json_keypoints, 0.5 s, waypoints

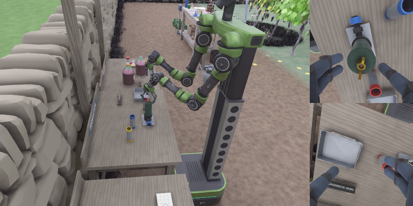R 467 -417 1094, 0 0 -100, -39 92 0, 80, tips 0 -49 146, 12 48 147, -12 48 147. L 499 -124 1026, 0 0 -100, 95 -33 -1, 62, tips 0 39 146, 12 -40 147, -12 -40 147. Base. Camera 648 1375 2016, -11 -82 -56, -99 11 4
{"right": {"points": [467.6, -416.5, 1214.5, 486.8, -462.6, 1094.5, 447.4, -370.9, 1094.5], "thumb": [0.0, -49.0, 145.7], "index": [11.5, 47.9, 146.8], "middle": [-11.5, 47.9, 146.8]}, "left": {"points": [499.5, -124.2, 1146.0, 537.7, -137.0, 1025.8, 460.4, -110.4, 1026.2], "thumb": [0.0, 38.9, 145.7], "index": [11.5, -39.9, 146.9], "middle": [-11.5, -39.9, 146.9]}, "base": [0.0, 0.0, 0.000]}

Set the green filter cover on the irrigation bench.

{"right": {"points": [468.2, -416.9, 1214.2, 487.3, -463.1, 1094.2, 447.7, -370.9, 1094.3], "thumb": [0.0, -49.2, 145.7], "index": [11.5, 48.3, 146.8], "middle": [-11.5, 48.3, 146.8]}, "left": {"points": [499.7, -124.3, 1146.0, 528.9, -134.0, 1025.8, 469.8, -113.7, 1026.1], "thumb": [0.0, 30.6, 145.8], "index": [11.5, -30.9, 146.5], "middle": [-11.5, -30.9, 146.5]}, "base": [0.1, 0.0, 0.000]}
